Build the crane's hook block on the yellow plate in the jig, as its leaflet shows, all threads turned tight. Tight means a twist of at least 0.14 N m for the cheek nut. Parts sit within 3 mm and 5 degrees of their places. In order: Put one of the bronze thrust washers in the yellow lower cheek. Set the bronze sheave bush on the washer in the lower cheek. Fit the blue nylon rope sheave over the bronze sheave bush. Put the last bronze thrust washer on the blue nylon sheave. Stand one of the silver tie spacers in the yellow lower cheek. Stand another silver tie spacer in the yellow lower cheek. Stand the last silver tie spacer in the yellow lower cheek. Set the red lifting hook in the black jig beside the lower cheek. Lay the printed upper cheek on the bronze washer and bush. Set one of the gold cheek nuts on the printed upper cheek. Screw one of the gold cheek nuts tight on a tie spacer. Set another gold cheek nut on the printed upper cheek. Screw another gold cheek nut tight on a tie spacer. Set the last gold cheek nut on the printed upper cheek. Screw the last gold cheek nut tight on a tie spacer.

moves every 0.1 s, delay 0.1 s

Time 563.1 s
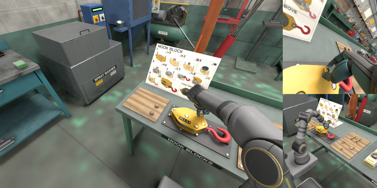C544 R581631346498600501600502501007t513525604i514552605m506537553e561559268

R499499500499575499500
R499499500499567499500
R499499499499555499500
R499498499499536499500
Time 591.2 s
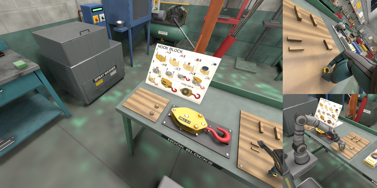C544 R638644281500600500600500496006t513526604i514552605m505536560e561549243

Rt501516495i502485494m500500497
hold
Rm500500497
Rt502516495i502486495
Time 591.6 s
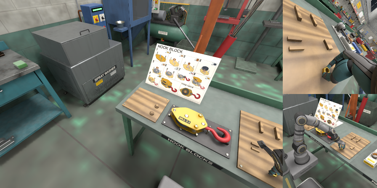C544 R638644281500600500600500496006t512526604i513552605m505536557e561549243

hold
Rm500500498
hold
hold
R500494500500498500500m500501498
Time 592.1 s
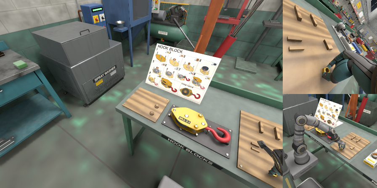C544 R638644281500600500600500496006t513526604i513552605m505536555e561549243

R500483500500496500500
R497468503500491500500
R491454508500484500500
R480452517500477500500
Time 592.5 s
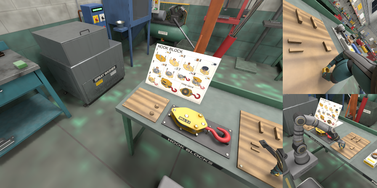C544 R638638281500600500600500502006t513526604i513552605m505537553e557548238

R467460528500470500500
R457473537500466500500
R450485542500464500500
R448492544500463501500
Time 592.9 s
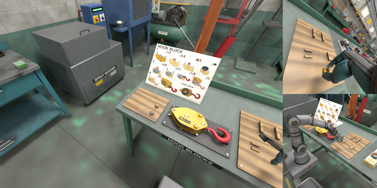C544 R627625290500600500594500534006t513526604i513552605m505537553e551548228

R447496545500463501500
R446497545500463501500
R446498545500464500500
R446498545500464500500
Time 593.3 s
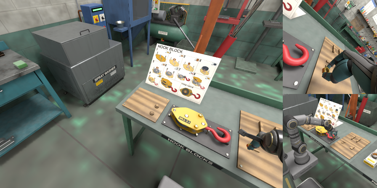C544 R610623305500600500573500569006t513526604i513552605m505537553e551548225

R447498545500464500500
R446497546500464501500
R446498546500464501500
R446497546501464501500
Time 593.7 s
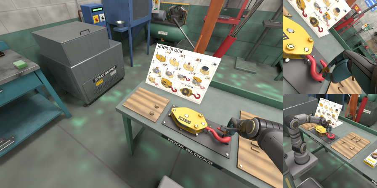C544 R592622319500600500540500592006t513526604i513552605m505537553e554548228

R446497545501464501500
R446497545501463501500
R446497545501463500500
R446498546501463500500
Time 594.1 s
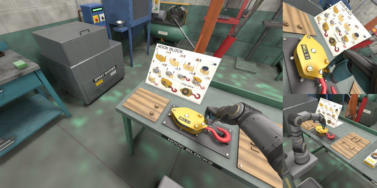C544 R575621333500600500500500600006t513526604i513552605m505537553e554548239

R446498546501464500500
R448500544500464501500
R451504542500464501500
R460510534500466501500
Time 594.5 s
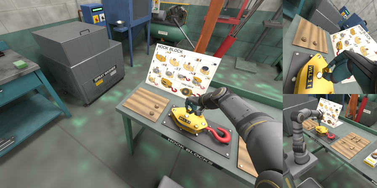C544 R557621348500600500461500592006t513526604i513552605m505537553e551552255

R474517522501472501500
R487517511501481501500
R496512504
hold
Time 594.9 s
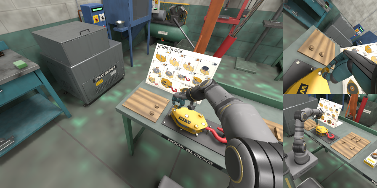C544 R548626355500600500435500576006t513526604i513552605m505537553e551556265

hold
hold
R502502500
R502504500
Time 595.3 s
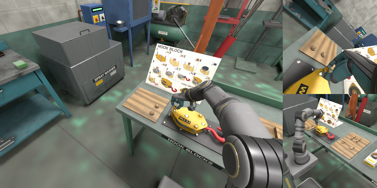C544 R548627355499600500434499575006t513526604i513552605m505537553e551556265

R502506501
R502507501
R502508500
R501507500
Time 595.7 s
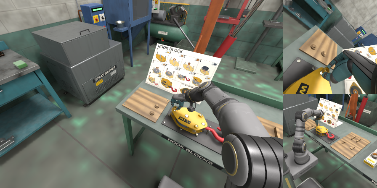C544 R548629356499600500434500575006t513526604i513552605m505537553e552557266

R501505500
hold
hold
R501500500500513500500
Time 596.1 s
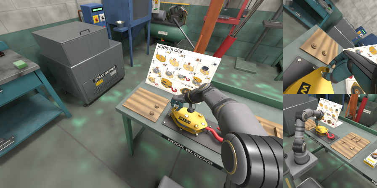C544 R549630356499600500434499575006t513526604i513552605m505537553e552557267

R501500499500527500500
R501500499499542500500
R501501499499552499500
R501501499499557499500
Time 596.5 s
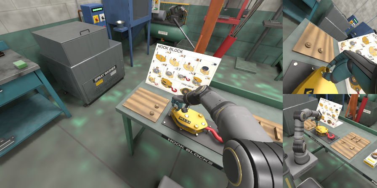C544 R549630356500600499467501594006t513527604i513553605m505537553e548554261

R501501499500559500500e460500487
R501502500501560500500
R502501500501563499500
R502500500501566498500
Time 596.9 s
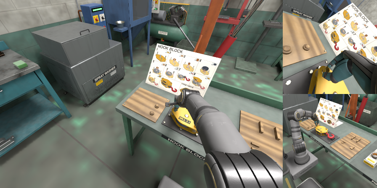C544 R549630356498600499532502595006t513527604i513553605m505537553e534555258

R502499501501569498500
R502499501501570498500
R502500500500571498500
R501500500500567499500
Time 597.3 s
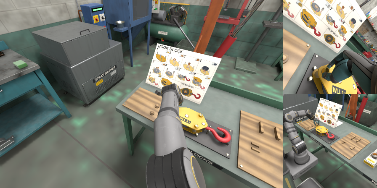C544 R549630356499600500584501554006t513525604i513552605m505537553e517566262

R501501499499558499500
R501501499499544499500
R501501499499527499500t504516495
R502500499499513500500
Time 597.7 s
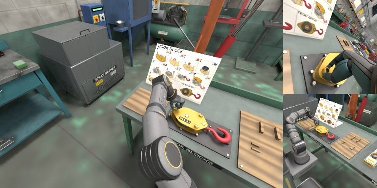C544 R549630356500600501600500492006t512526604i513552605m505537553e514582276

hold
hold
hold
R501499500499499500500t502510497i501492497
R500499500500497500500t500502500i500499500
